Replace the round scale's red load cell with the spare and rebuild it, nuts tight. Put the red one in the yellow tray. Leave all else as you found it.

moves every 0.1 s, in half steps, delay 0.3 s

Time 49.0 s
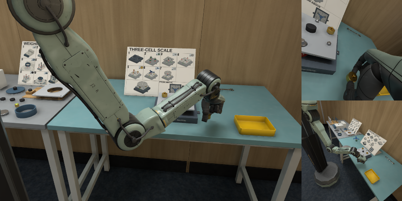C527 R567632466502600504556496583012t523534629i523577631m508553577r486551568e481601396

R498520501t500505498i501493498r500501500
R499510503t500502499i500498499
R500504500t500499500i500500499r500499500
Ri500500499r500499500
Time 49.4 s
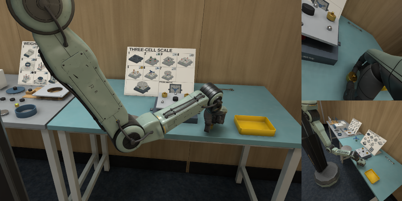C527 R569643464502600503556496583012t523534629i523577631m508553577r486551568e480601394

Rt500498500i500500499
Ri500501500
Rt500496501i500503500
Rt500493500i499508500m500499504r500499503
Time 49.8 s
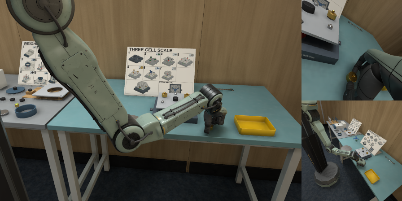C527 R569643464503600503556496583014t523532629i523578631m508553577r486550568e480601394

Rt500492500m500500507r500499506
Ri499504499m500500507r500498509
Rt500498500m500500507r500499507
Rt499501500i500499500m500499506r500500506
